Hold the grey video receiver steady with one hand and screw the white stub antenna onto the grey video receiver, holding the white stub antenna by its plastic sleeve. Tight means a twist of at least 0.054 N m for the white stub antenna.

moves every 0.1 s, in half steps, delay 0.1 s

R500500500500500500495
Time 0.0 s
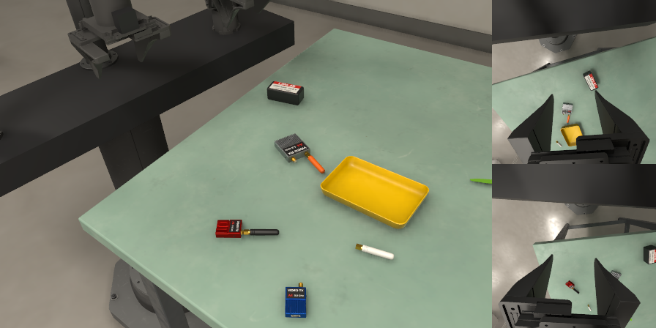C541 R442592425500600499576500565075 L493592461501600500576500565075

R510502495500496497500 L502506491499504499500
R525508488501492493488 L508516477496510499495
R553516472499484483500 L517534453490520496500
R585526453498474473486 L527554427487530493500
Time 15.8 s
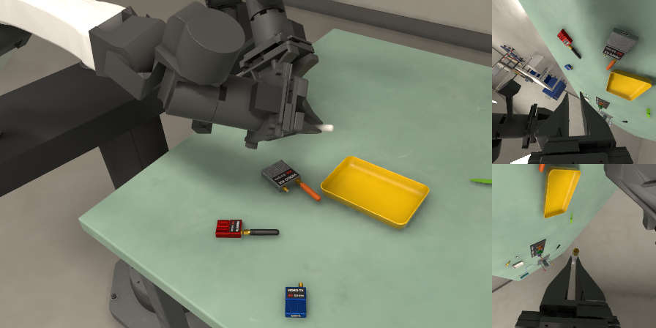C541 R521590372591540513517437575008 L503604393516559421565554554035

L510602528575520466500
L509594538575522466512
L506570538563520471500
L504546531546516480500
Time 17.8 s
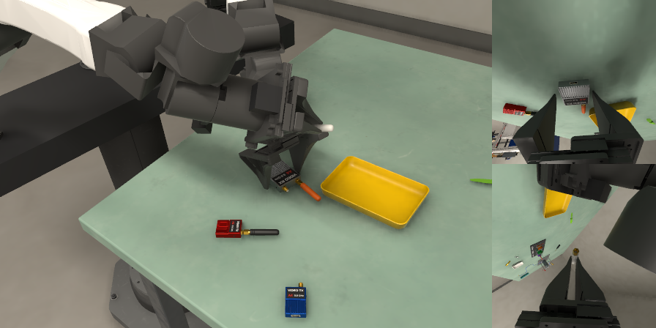C541 R521590372591540513517437575008 L507637397526588461582501557065

L508518494499500499494
L508522494499500499486
hold
L506522500
L506522500501500499494
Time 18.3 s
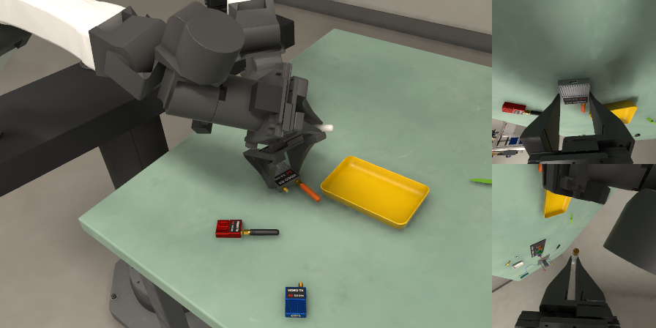C541 R521590372591540513517437575008 L507637397527588460582501557051

hold
L504522501503500500497
hold
L504522501503500500490
L504522501503500500490
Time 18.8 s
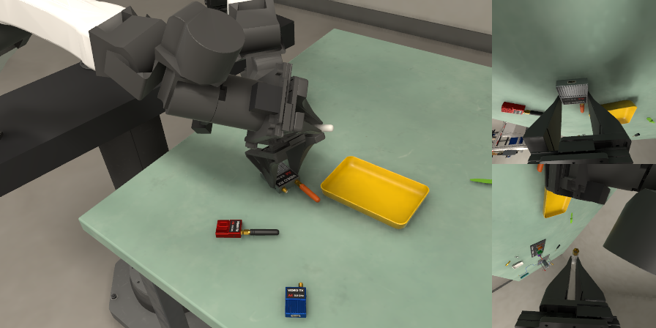C541 R521590372591540513517437575008 L508637396527588460582501557045

L504522501503500500490
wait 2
R501486493505500494500 L503514500
R501468482511502488500 L503504500
R497436465520502475500 L503480500500500500500
R489410444528502466500 L501456496497500500500
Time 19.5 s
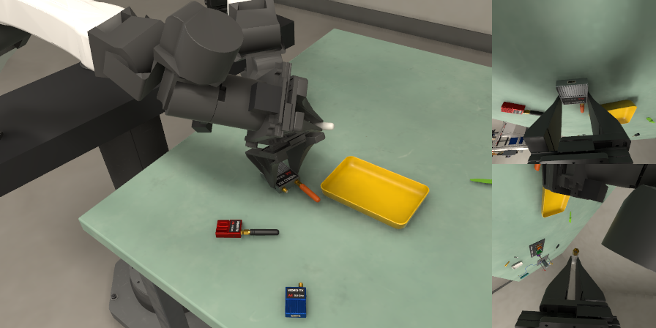C541 R521587371592536514515433573008 L508637397527588460582501557045

R476390429531500461500 L495424479486496503500
R462382426531496461500 L494394454471492508500
R449382431530492462500 L487374420447488516500
R441384440525488464500 L478364395427486523500
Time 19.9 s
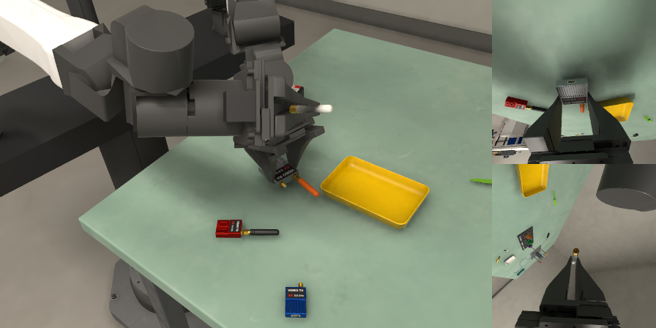C541 R518574361597516517503421561008 L507632396526587459581504559045

R446406458519488471500 L476356385415486530500
R458434478512488478500 L472354398414488534500
R476466491507492487500 L467348418415494539500
R492486503 L462342435417498537500
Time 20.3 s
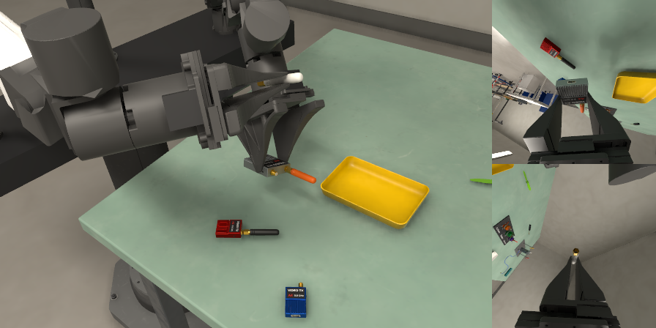C541 R509558353597497524485414549008 L502611378518566427572541555045

R499502504 L460334455421504536500
L464332472426508533500
L470352486440510526500
L479384497454508517500
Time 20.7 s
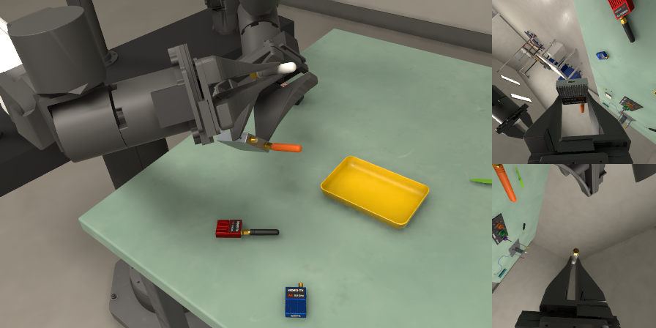C541 R508556353597494525482414548008 L495585368505528404558577526045

L487422502471506511500
hold
hold
hold
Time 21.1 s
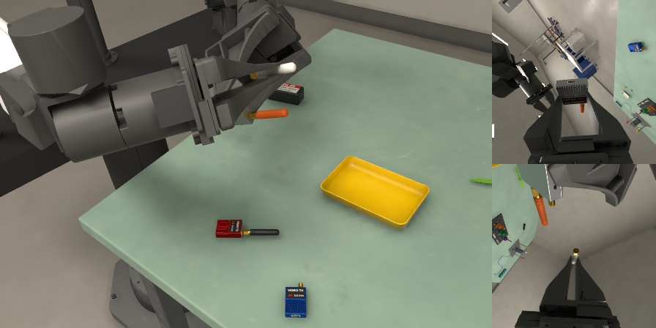C541 R508556353597494525482414548008 L493576368501515401554583513045

R496514510503500497500
R495526517504502496500
R491536522504504496500
R488530527503504494500
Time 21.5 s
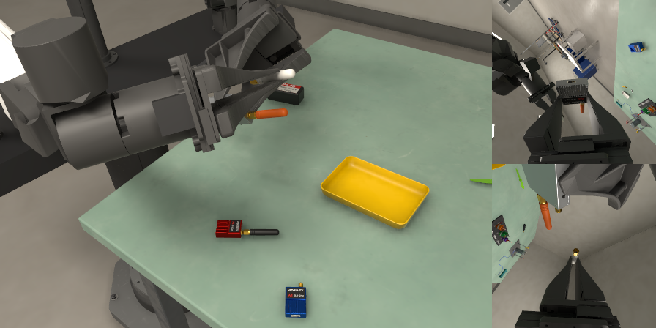C541 R508561354597493524482413547008 L493576368501515401554583513045

R487516529
R487506529500502492500
R490498523
R489498517500502494500
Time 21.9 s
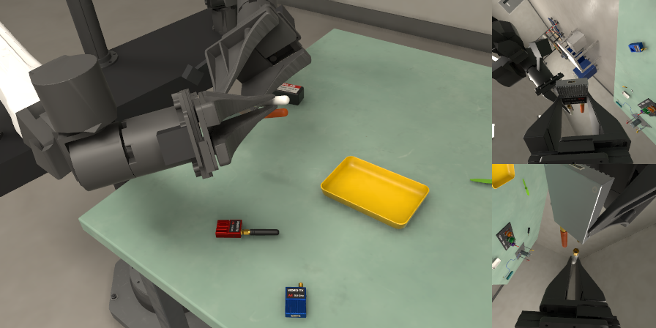C541 R506568358597491523481413545008 L493576368501515401554583513045

R492494512
hold
hold
hold
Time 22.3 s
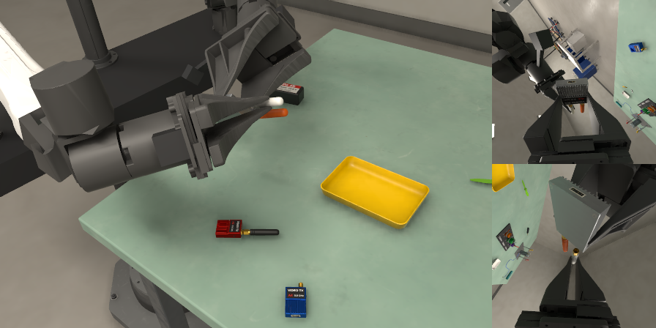C541 R505569359597490522481413545008 L493576368501515401554583513045

R495484512
R489484515
R488486516501500496500
R492484514
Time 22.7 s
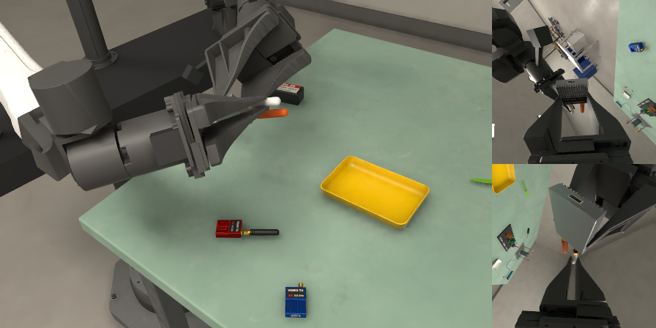C541 R504570360597490522481413544008 L493576368501515401554583513045

R495484512
hold
L503474506
hold
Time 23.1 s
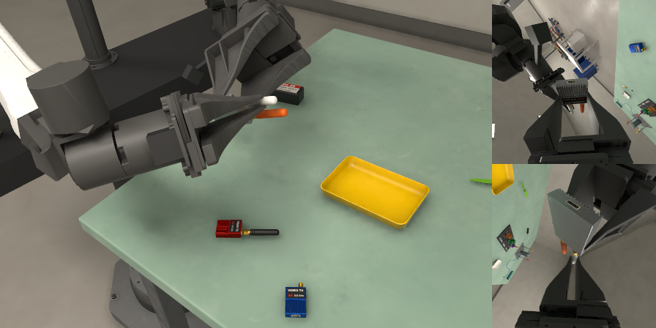C541 R504570360597489522480412544008 L493576368501515401554583513045

hold
R496484507
R495484509497500497500
R495484509
R493484507
